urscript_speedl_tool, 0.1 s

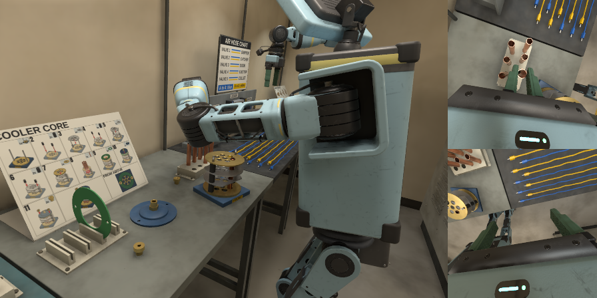R 225 87 1239, 0 100 0, 46 0 89, 110. L -68 287 1083, 18 87 46, 93 0 -38, 17. Base. Camera 493, 3 32 95, 100 -9 0

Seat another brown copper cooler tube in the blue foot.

speedl(in_tool([0.000, 0.000, 0.000, 0.00, 0.00, 0.00]), a=5) # right
rq_move(0) # right
speedl(in_tool([0.081, 0.036, -0.199, -0.04, -0.01, 0.07]), a=5) # left
rq_move(235) # left
set_base([0.000, 0.000, 0.00])
